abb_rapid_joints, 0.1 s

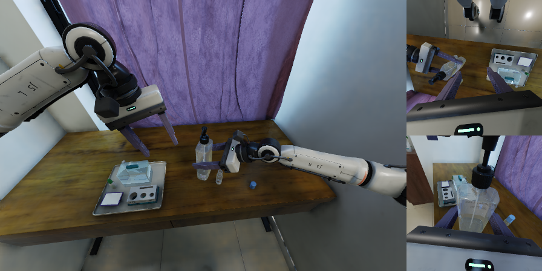R joints 56 51 -77 109 -98 24 -18, 504 -34 171, 38 78 -50, 90 -44 1, 78. L joints 86 33 -65 104 -87 101 -94, 444 89 314, 7 -20 -98, -25 95 -21, 78. Torso joints 381. Base. Head -6 42. Camera 153 -9 607, 74 -8 -67, -10 -99 0
T_ROB_R: MoveAbsJ [56.5,51.5,-77.4,108.8,-98.3,24.4,-18.3], vmax, fine, tool0;
T_ROB_R: g_MoveTo 78.4;
T_ROB_L: MoveAbsJ [86.3,32.8,-64.6,104.2,-87.1,101.4,-93.9], vmax, fine, tool0;
T_ROB_L: g_MoveTo 77.7;
Set_torso [380.9];
Set_base [0.0,0.0,0.0];
Set_head [-6.0,42.0];

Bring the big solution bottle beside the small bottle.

T_ROB_R: MoveAbsJ [53.9,48.6,-79.7,109.5,-100.9,22.9,-20.0], vmax, fine, tool0;
T_ROB_R: g_MoveTo 72.7;
T_ROB_L: MoveAbsJ [95.6,32.9,-73.7,100.8,-81.0,102.4,-108.0], vmax, fine, tool0;
T_ROB_L: g_MoveTo 79.2;
Set_base [-0.1,0.0,0.0];
